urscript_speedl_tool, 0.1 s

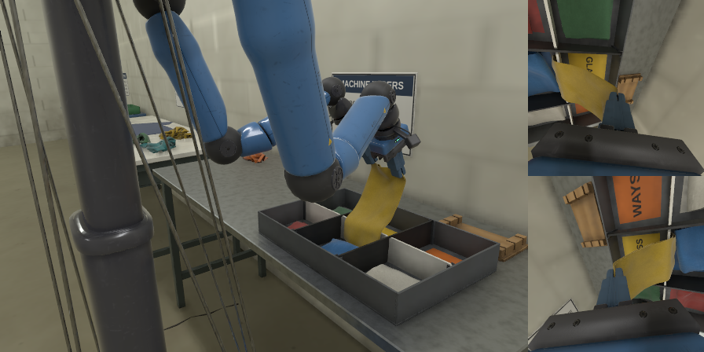R 335 289 955, 36 88 30, -76 46 -46, 3. L 288 277 1047, 51 86 4, 76 -47 46, 2. Base. Camera 512, -1 29 96, 100 5 0

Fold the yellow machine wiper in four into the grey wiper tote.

speedl(in_tool([0.005, -0.024, 0.074, -0.13, 0.00, 0.01]), a=5) # right
rq_move(255) # right
speedl(in_tool([0.015, 0.029, 0.080, 0.14, 0.03, -0.01]), a=5) # left
rq_move(255) # left
set_base([0.000, 0.000, 0.00])
